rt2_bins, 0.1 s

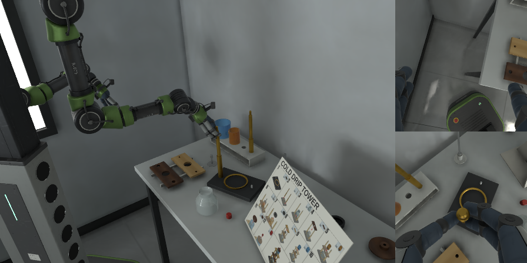R 368 -595 966, 6 -56 -83, -99 -11 1, 5, tips 0 -10 143, 12 12 147, -12 12 146. L 524 -57 998, 28 -29 -91, -59 -80 7, 126, tips 0 75 145, 12 -74 147, -12 -74 147. Base. Camera -876 -884 1690, 84 25 -48, 23 -97 -10

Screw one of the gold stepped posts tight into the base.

0 128 128 128 128 129 120 255 128 128 128 128 128 128 128 128 128 128 128 128 128 128 128 0 128 128 128 128 128 128 128 128 128 128 128 128
